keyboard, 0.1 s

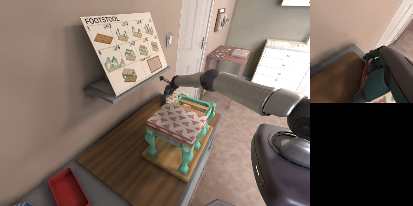R 82 616 1036, -35 93 5, 14 0 99, 71, tips 15 -12 123, 16 104 124, 6 44 74, -10 41 66, -21 39 59. Base. Camera 659, 1 55 84, 100 -1 0

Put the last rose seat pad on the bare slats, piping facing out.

-
